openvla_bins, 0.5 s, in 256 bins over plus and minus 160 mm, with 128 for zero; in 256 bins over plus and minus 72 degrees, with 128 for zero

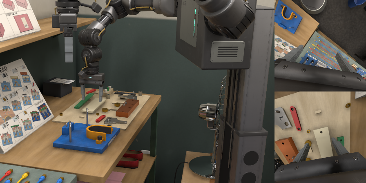R -213 31 1982, -3 96 27, -97 -9 21, 75. L -200 -110 1229, -3 96 28, 16 28 -95, 110. Base. Camera 665, 3 -96 -28

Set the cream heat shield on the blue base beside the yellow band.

125 142 140 128 128 128 173 128 128 128 128 128 128 255 128 128 128
